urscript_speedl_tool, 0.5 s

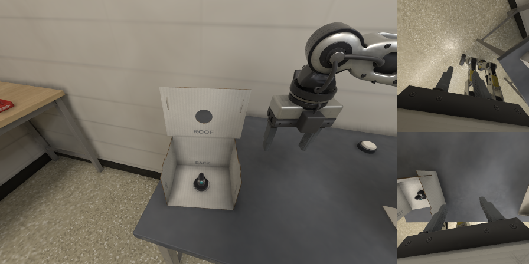R 206 268 275, 3 100 3, 100 -3 -2, 76. L -380 254 89, 8 100 -5, 93 -6 35, 44. Base. Head -17 40. Camera 466, 0 64 77, 100 0 0

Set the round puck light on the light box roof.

speedl(in_tool([0.109, 0.250, 0.062, -0.24, 0.27, 0.77]), a=5) # right
rq_move(78) # right
speedl(in_tool([0.051, 0.284, -0.036, -0.44, -0.64, -0.58]), a=5) # left
rq_move(152) # left
set_base([0.000, 0.000, 0.000])
set_head([0.00, 0.00])
